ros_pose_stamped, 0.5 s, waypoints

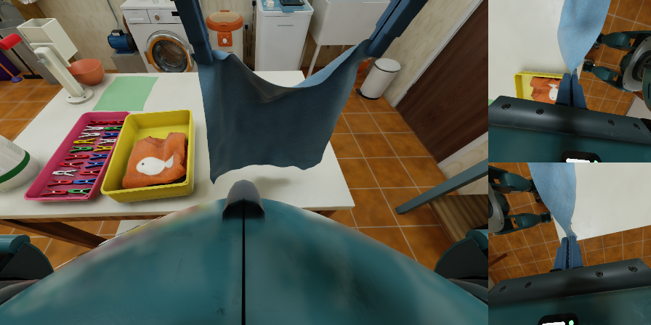R 384 -187 1239, 0 19 -98, 100 2 0, 2. L 377 56 1234, -1 -17 -98, -100 -1 1, 2. Base. Head 0 55. Camera 101 0 1355, 57 0 -82, 0 -100 0
right_pose: {position: {x: 0.3838, y: -0.1873, z: 1.2394}, orientation: {x: -0.698, y: -0.710, z: -0.067, w: 0.066}}
right_gripper: {position: 0.0017}
left_pose: {position: {x: 0.3773, y: 0.0563, z: 1.2338}, orientation: {x: 0.710, y: -0.699, z: 0.058, w: 0.065}}
left_gripper: {position: 0.0021}
base: {forward: 0.0000, left: 0.0000, turn_left: 0.000}
head: {pan: -0.002, tilt: 0.960}

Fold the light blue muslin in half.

right_gripper: {position: 0.0000}
left_pose: {position: {x: 0.3773, y: 0.0563, z: 1.2338}, orientation: {x: 0.709, y: -0.700, z: 0.058, w: 0.065}}
left_gripper: {position: 0.0000}
base: {forward: 0.0000, left: 0.0001, turn_left: 0.000}
head: {pan: -0.003, tilt: 0.959}
